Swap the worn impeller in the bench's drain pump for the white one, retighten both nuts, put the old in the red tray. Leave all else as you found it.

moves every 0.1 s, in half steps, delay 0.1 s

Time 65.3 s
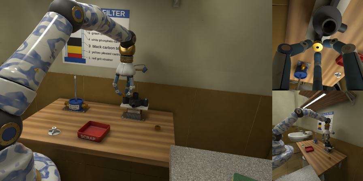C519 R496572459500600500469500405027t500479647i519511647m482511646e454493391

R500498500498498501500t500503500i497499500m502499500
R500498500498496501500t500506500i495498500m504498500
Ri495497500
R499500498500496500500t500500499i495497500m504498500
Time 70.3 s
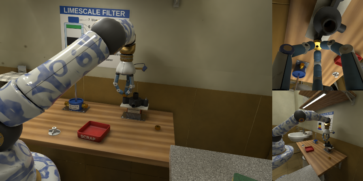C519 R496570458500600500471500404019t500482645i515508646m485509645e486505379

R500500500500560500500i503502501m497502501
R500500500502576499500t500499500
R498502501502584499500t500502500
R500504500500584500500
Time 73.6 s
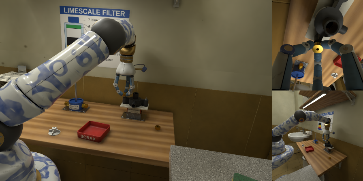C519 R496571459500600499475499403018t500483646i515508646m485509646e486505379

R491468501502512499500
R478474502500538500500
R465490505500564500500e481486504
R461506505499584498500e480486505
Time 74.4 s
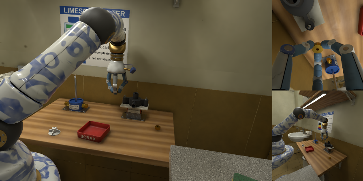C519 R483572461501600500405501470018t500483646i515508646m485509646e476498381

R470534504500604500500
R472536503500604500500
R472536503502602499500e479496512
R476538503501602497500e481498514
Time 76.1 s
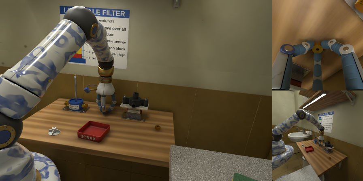C519 R472598462500600500505500600018t500483646i515509646m485509646e464498391

Rt500499500i501500500m499500500
Rt500499500i501501500m499500500
Rt500498500i501501500m499501500
Ri502501500m498501500
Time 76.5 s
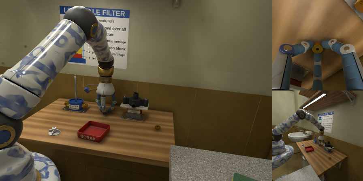C519 R472598462500600500505500600022t500481647i516509646m483510647e464498391

Rt500495500i504503500m496502500
Ri504503500m496502500
Ri503502500
hold
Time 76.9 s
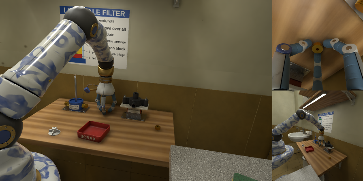C519 R472598462500600500505500600032t500476647i520512646m479512647e464498391

R500496500
R502482499502504499500
R502462499502508499500
R508436498500526500500
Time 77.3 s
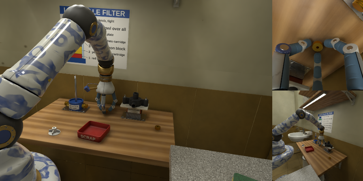C519 R472594462500600500508500600033t500476647i521512646m479512647e463496389

R518414499500546500500
R531404497499564498500
R544400495499574498500e494482483
R556404492500578500500
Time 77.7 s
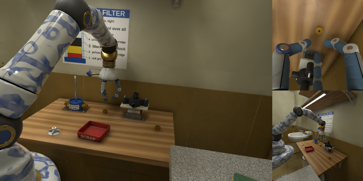C519 R479574461501600500550500587033t500476647i521512646m479512647e460491385

R565410488500578500500
R577418488500578500500
R584432489499578498500
R588460487499578498500
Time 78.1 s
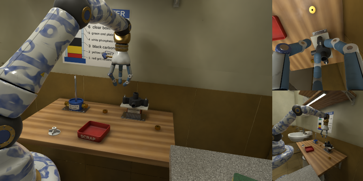C519 R495556459500600500590500544033t500476647i521512646m479512647e462491384

R582492488499578498500
R562530491499580498500
R539558495499578498500
R519562496499568498500
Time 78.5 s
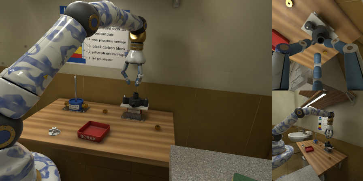C519 R508559457500600500600500493033t500476647i521512646m479512647e466495387

R508552498502554499500
R502538499502534499500
R500526500502516499500
R500514500
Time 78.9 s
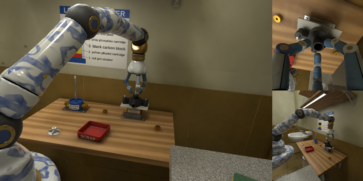C519 R509570457500600500591500459033t500476647i521512646m479512647e466497388

hold
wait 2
Rt500504500i498499500m503499500
R503498501t500506500i493496500m505497500
Rt500506500i492495500
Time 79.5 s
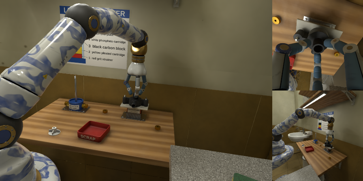C519 R509570456500600500591500459032t500476647i521512646m479512647e466497388

Rt500506500i496497500m505497500
R500500500t500502499i499499499m502499499
Rt500509496i490494495m511494495
Rt500515492i481489489m519489489
Rm518490490
hold
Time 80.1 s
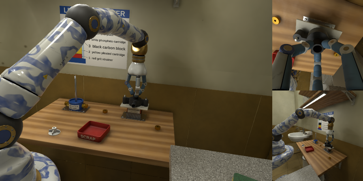C519 R510570457500600500591500459021t500482647i516509647m484509647e466497388

Ri483490490
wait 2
R500486500
R500470500
R500458500
R500454500t500514493i482489489m518490489
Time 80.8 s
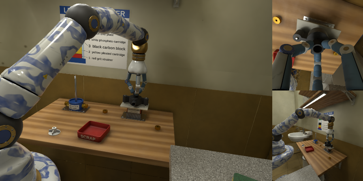C519 R510566457500600501591500459020t500482646i516509646m484509647e466497388

R500458500t500516492i480488487m520488487
R500466500497500499500t500518491i477487486m522487486
R500482500t500519490i476486485m523487485
hold
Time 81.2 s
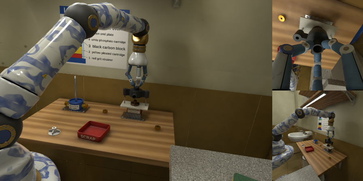C519 R510558457500600500591500459020t500482646i515509646m484509646e466497388

hold
R497486488
R494478471
R492498440e488452446
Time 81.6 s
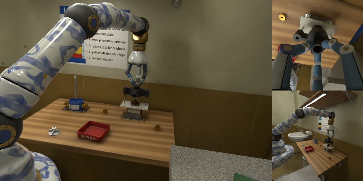C519 R509556455500600499591499459020t500482646i515509646m484509646e464494386

R487532417501500502500
R486560411
R486576419
R489582436
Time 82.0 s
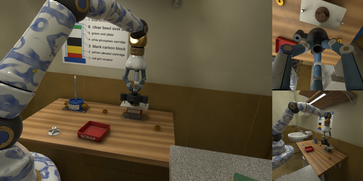C519 R507563440500600500591500459020t500482646i515509646m484509646e461485375

R493580453
R495570473
R497560488
R500544496
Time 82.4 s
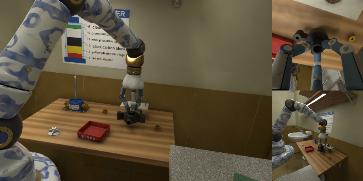C519 R505581429500600500591500459020t500482646i515509646m484509646e461483372

R499530498
R500514500t500516492i479488487m520489488
Rt500513494i483490490m516491491
R500500500t500514493i482489489m518490490
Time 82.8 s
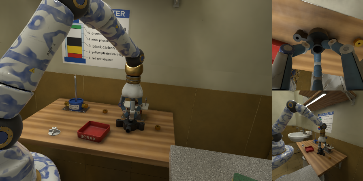C519 R505587429500600500591500459020t500482646i516509646m484509646e462484373

Rt500513494i483490491m517491491
Rt500510495i487492493m513493493
Rt500503499i495497498m504497498
Rt500499500i501500500m499500500
Rt500499500i501501500m499501500
Rt500499500i501501500m499501500
Rt500498500i502501500m499501500
Rt500494500i505503500m495503500
Rt500489500i510505500m491506500
R500500500m492505500
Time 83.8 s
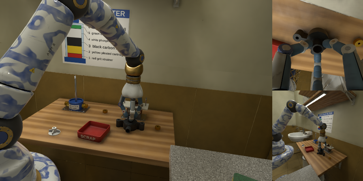C519 R505587429500600500591500459031t500476647i520512647m480512647e462484373

Ri506503500
hold
hold
R500496500
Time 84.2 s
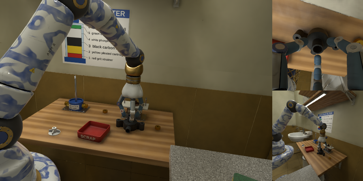C519 R505587429500600500591500459047t500469647i527516647m473516647e462484373

R501484502
R500466504
R502444515500502500500
R506426529500504500500
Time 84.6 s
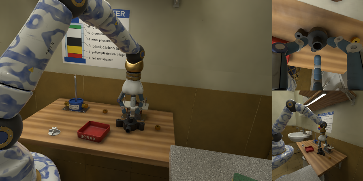C519 R505582430500600500591500459047t500469647i527516647m473516647e461484372

R508414544500508500500
R509408553500510500500
R509410562500512500500
R509422569500512500500
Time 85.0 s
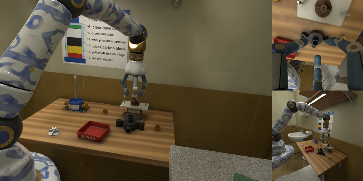C519 R507561441500600500588500452047t500469647i527516647m473516647e461485376

R510454571500510500500
R509494562500510500500
R507542547500512500500e523540538
R505576532500512500500
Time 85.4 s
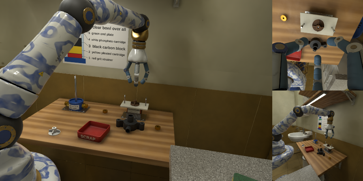C519 R509556454500600500584500446047t500469647i527516647m473516647e464493385

R503584517500510500500
R501578506502510499500
R500566500502510499500
R500554500502508499500
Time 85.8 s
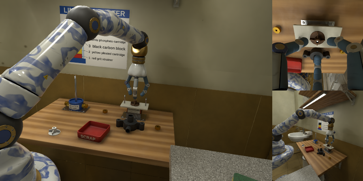C519 R510574457500600500580500440047t500469647i527516647m473516647e466498389

R498538501
R500526500500502500500
hold
R500504500
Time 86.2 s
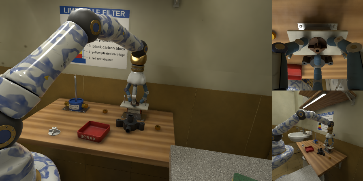C519 R510581457500600500578500437047t500469647i527516647m473516647e467500391

hold
hold
R500498500500510500500t500503500i497499500m503498500
R500498500502520499500t500509500i492496500m507495500
